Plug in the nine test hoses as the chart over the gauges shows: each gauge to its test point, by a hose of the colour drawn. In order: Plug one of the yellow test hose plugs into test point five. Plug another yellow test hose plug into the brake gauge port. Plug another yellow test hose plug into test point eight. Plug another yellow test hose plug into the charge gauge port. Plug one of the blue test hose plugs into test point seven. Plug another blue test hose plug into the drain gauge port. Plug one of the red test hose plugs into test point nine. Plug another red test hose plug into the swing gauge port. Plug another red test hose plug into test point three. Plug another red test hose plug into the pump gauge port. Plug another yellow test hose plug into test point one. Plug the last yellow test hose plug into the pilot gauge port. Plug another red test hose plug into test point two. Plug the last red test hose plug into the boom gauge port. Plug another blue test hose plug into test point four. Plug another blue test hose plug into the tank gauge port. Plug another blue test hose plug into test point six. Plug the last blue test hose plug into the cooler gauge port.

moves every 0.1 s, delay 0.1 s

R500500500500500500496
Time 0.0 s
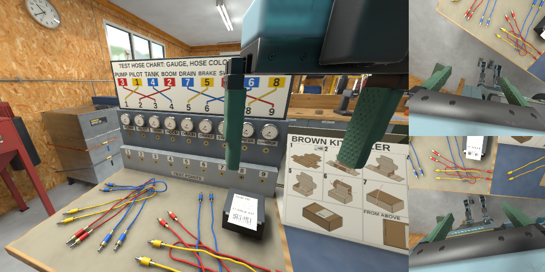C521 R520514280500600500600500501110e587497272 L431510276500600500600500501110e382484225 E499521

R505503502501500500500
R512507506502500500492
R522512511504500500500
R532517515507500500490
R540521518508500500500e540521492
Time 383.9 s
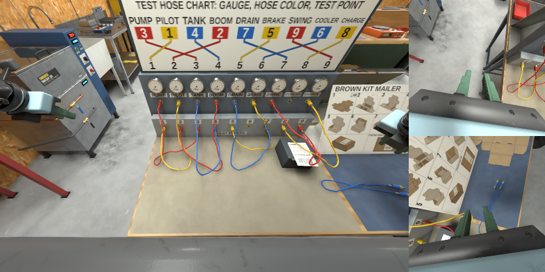C547 R640581317552583522540500408027e643538235 L388569344501582557600500499027e353531245 E500547

R550535491500521499500
R548537492500521499500
R546540493501521499500
R543542494501519500500e497500519
R537543496500516500500e495500523
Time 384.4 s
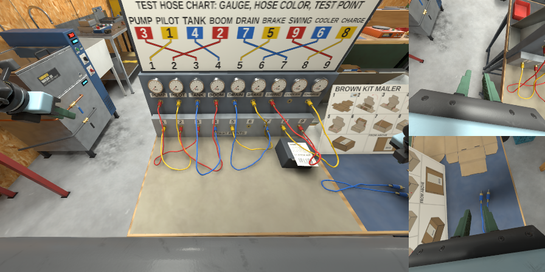C547 R667601312557582500501500400027e642540237 L388569344501582557600500499027e353531245 E500547

R529539498501512500500e495503523
R518534499500507500500e495506518
R509523501e496504512
R503511501
hold
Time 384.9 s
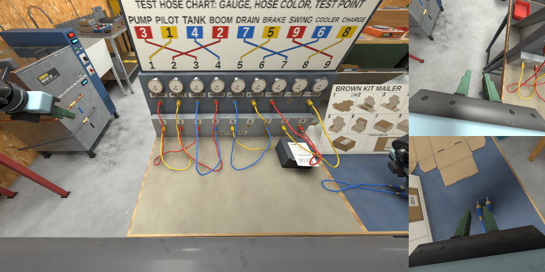C547 R681620310556582489481500402027e640542247 L388569344501582557600500499027e353531244 E500547

hold
hold
R501506500501500500497
R502513499501500501495
R502516499
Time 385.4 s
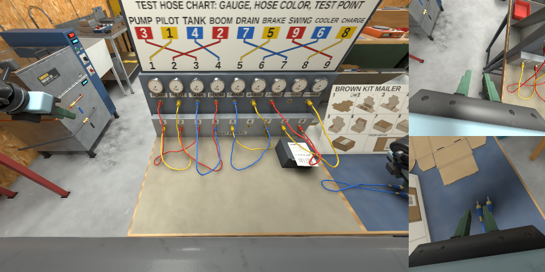C547 R681622310556582490481500402024e640542248 L388569344501582557600500499027e353531245 E500547

R501516500
R500515500500501500500
R500512499500501500496
R500507499
R500502498
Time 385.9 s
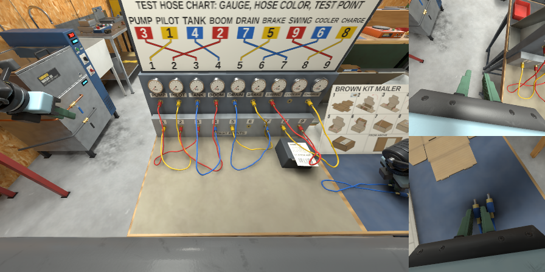C547 R682630309556582489480500402018e639545251 L388569344501582557600500499027e353531245 E500547

R500501498
hold
hold
R500501499500500500482
hold
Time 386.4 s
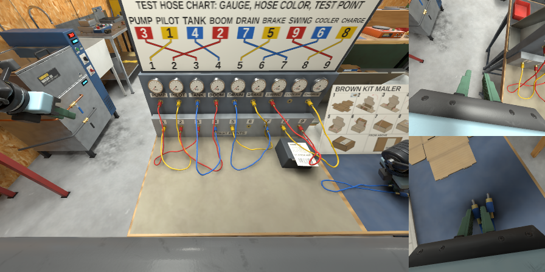C547 R682631309556582489481501402018e639545251 L388569344501582557600500499027e353531245 E500547

hold
hold
hold
hold
R499490500500497501500
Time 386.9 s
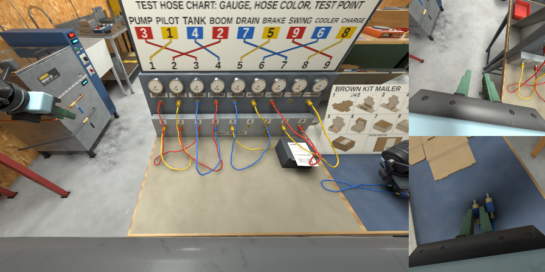C547 R682631309556582489480501402014e639545251 L388569344501582557600500499027e353531245 E500547

R496478502500493501500
R492463504500488501500
R487452505500484502500
R482445507500481503500
R476445509499479503500
